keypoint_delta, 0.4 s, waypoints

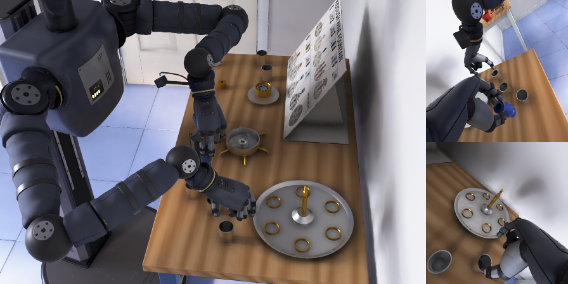R 14 991 822, 3 100 3, 100 -2 -6, 45, tips 15 5 124, 15 87 125, 6 43 74, -10 40 66, -22 39 59. L -57 945 1005, 0 100 0, -21 0 98, 22, tips 15 -28 124, 24 -65 125, 6 -64 125, -10 -43 56, -22 -41 51. Base. Camera 1086, -3 68 74, 100 4 0

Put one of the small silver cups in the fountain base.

R482514498499498490490501500t500500500i500500500m500500500r500500500l500499501 L599455446495500481506500517t501486496i499507498m500506498r500500500l500500500 B500500500
